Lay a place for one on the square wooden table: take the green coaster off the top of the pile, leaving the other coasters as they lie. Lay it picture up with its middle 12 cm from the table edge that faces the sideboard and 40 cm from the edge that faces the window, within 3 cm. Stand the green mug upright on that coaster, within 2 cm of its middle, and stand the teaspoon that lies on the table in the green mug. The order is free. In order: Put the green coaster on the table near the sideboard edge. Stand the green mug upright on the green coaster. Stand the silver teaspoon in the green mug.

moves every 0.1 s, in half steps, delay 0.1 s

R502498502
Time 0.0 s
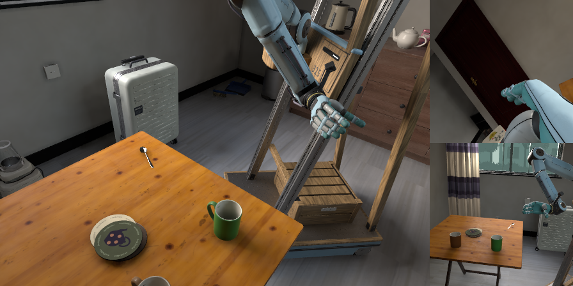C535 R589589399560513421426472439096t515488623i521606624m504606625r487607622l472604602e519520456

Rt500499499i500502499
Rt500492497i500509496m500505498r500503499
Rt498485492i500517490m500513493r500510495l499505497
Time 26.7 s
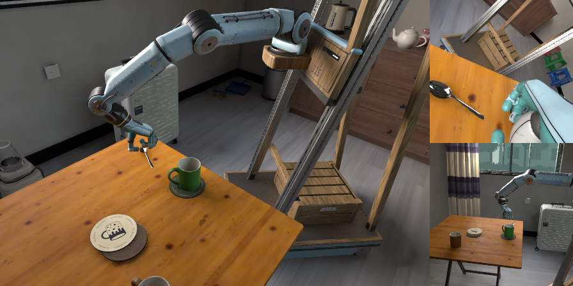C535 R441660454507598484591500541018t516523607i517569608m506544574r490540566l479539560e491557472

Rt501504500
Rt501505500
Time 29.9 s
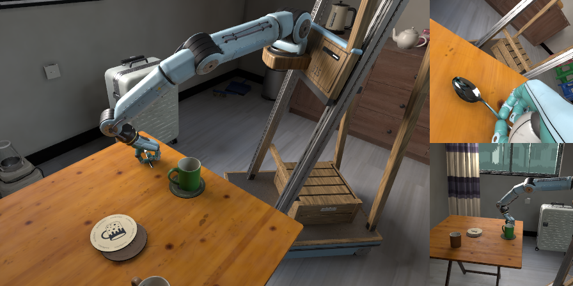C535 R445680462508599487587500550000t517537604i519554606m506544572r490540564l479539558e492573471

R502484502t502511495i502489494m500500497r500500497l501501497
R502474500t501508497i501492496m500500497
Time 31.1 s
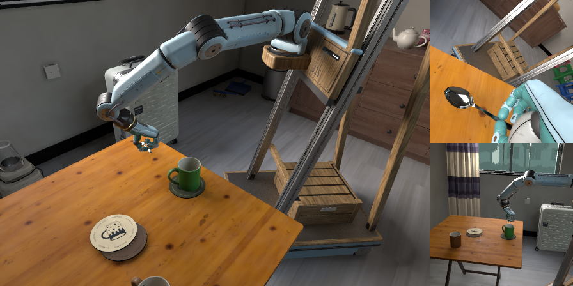C535 R445665462508599487587500550000t517537606i519552607m507544567r490542560l478540555e494559468

hold
R513476491490508499500
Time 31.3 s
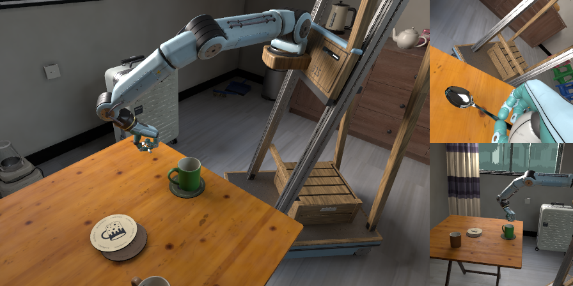C535 R445665462508599487587500550000t517537607i519552607m507544567r490542560l478540555e494559468

R528452479478518498500
R544420463464530498500
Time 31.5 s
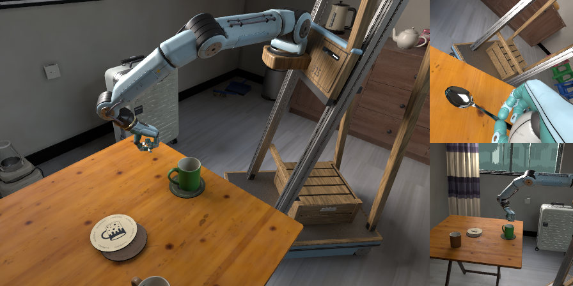C535 R446664461508598484588501548000t517537607i519552607m507544568r490542560l478540555e494558468

R557402452453538497500m500500501
R568392443445544496500r500500501
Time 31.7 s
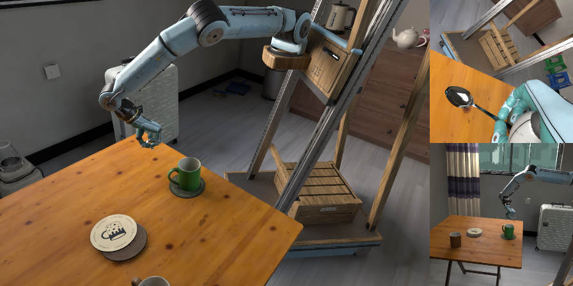C535 R449657457506596472592505539000t518537607i519552607m507544568r490542560l478540555e495549468

R574392438441546496500
R578402434439548494500m500500501l501499501
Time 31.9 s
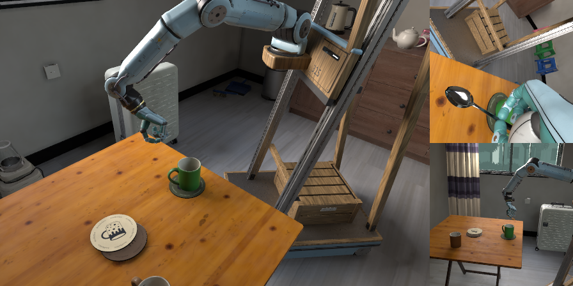C535 R455648451503590457596509526000t518537607i519552607m507544568r490542561l478540555e496536470

R579412431437550494500r500499501
R581428431437552494500m500500502
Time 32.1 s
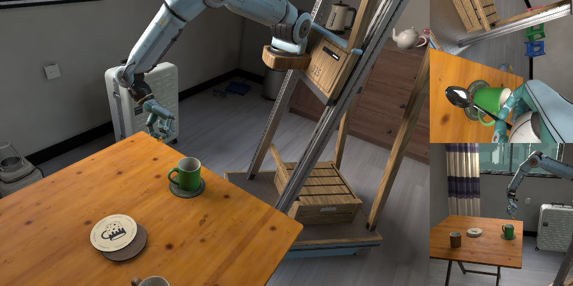C535 R461639445497581441599511510000t518537607i519552607m507543569r490541561l479540555e497523474

R581442431437552494500l500500501
R583458429437550494500
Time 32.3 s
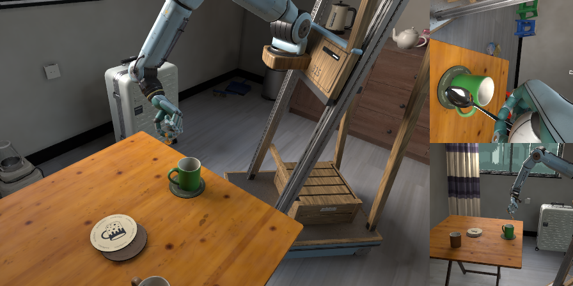C535 R468633438488569429599510493000t518537607i519552607m507543569r490541562l479539556e498514479

R581468429437548494500
R570478438445544496500
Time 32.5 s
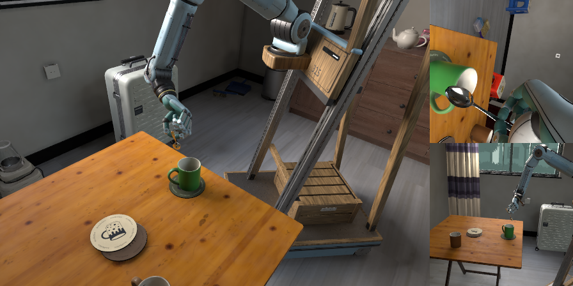C535 R474629432478556420597506477000t518537607i519552607m507543570r490541562l479540556e498510483

R555488450455536497500
R535494470472524497500
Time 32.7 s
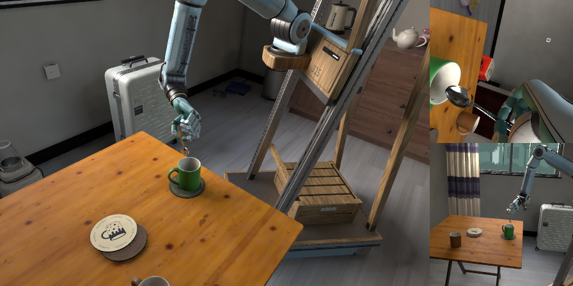C535 R480627426468543416593500464000t518537607i519552607m507543570r490541562l479540556e496510486

hold
hold
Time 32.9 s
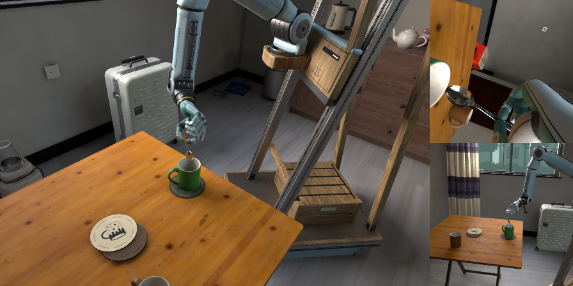C535 R482627424462537415591496458000t518537607i519552607m507543570r490541562l479540556e494512487

R502498500498500500500t501504498m500500499
Rl500500499
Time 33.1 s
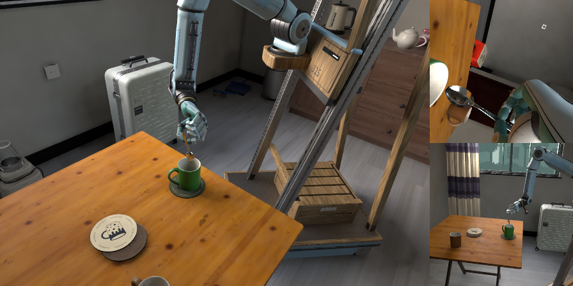C535 R482626424462536415590495457000t518537607i519552607m507543570r490541562l479540556e494513487

Rr500501499
R502510500
R502534502
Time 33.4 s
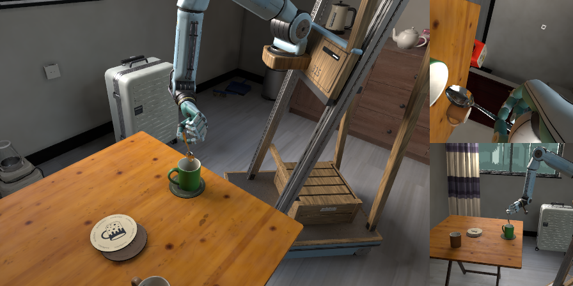C535 R482626424462535415590495458000t518537607i519552607m507543569r490541562l478540556e494513487

R504558504
R509576505
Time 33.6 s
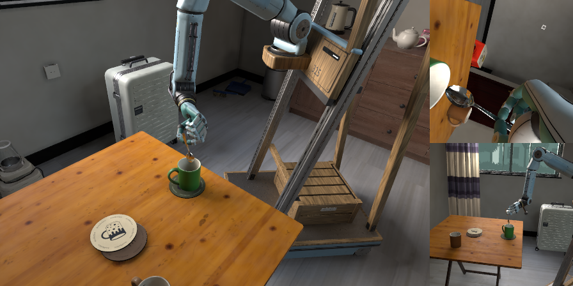C535 R482628424462536415591495458000t518537607i519552607m507543569r490541561l478540556e493515486

R511584507
R513586507
